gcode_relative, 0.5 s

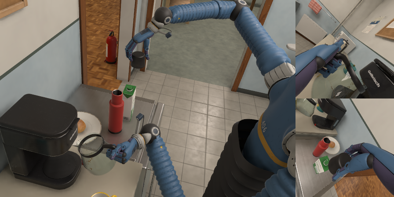R 681 -340 327, 0 0 -100, 85 53 0, 77, tips 14 0 145, 23 91 143, 5 92 144, -11 86 139. L 695 218 217, 94 33 0, 33 -94 0, 0, tips 60 -116 88, 22 -39 57, 5 -37 54, -12 -35 46. Camera 464 827 958, 10 -80 -60, -97 -21 12

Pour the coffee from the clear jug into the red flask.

T1 G91 G1 X0.1 Y0.5 Z0.0 A0.0 B0.0 C0.0 S62.2
T2 G91 G1 X-0.1 Y0.2 Z0.0
